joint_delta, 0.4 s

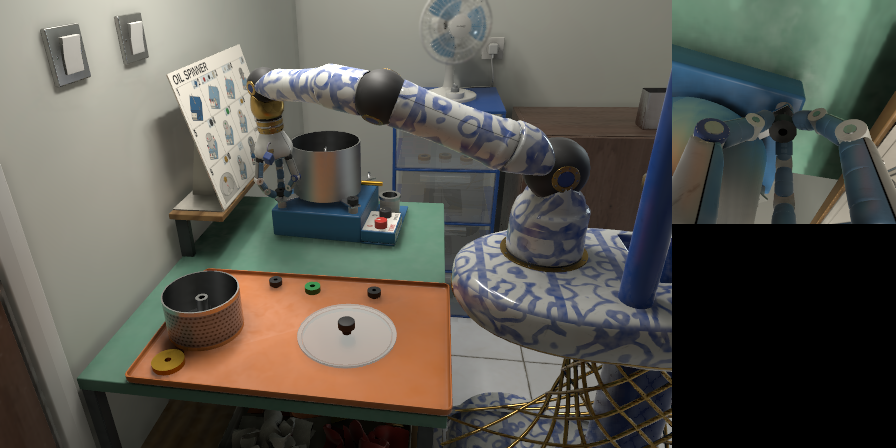R joints -8 64 -61 55 49 85 -18, 632 -173 116, -5 -3 -100, 94 -34 -3, 20, tips 0 -19 146, 15 9 146, -15 9 146. Torso joints 451. Base. Camera 280 945 594, 17 -88 -44, -98 -18 -4

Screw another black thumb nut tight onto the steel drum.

R497501502507500494498503t500498500i501501500m498501500 B500500500
